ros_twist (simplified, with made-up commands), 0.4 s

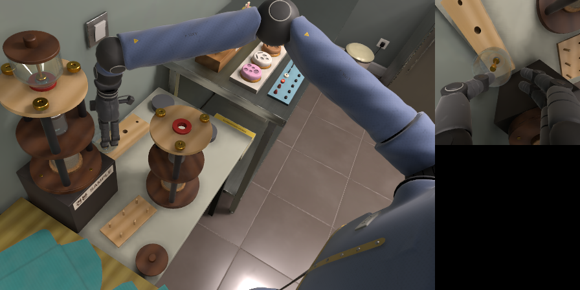R 933 107 908, 4 10 -99, -91 42 0, 50, tips 0 -37 177, 15 35 178, -15 36 178. Camera 298 517 1816, 29 -56 -77, -75 -64 18

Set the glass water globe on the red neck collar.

twist: {linear: {x: 0.012, y: -0.005, z: 0.003}, angular: {x: 0.00, y: 0.00, z: 0.00}}
gripper: {position: 0.055}
thumb: {thumb_x: 0.000, thumb_y: -0.010, thumb_z: -0.002}
index: {index_x: 0.000, index_y: 0.011, index_z: 0.000}
middle: {middle_x: 0.000, middle_y: 0.010, middle_z: 0.000}
